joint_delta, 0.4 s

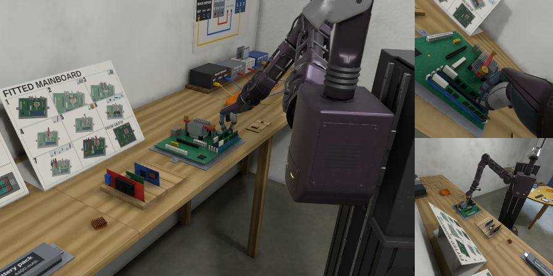R joints 24 125 -82 119 -3 -13 124, 233 -526 55, 0 0 -100, 85 -52 0, 0, tips 13 33 104, 19 46 105, 5 46 105, -8 36 47, -19 35 43. Torso joints 602. Base. Camera 317 779 651, -1 -90 -43, -100 -1 5

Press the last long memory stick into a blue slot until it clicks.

R512487486498494490497500t501512496i499492497m500495498r500499501l500500500 B500500500
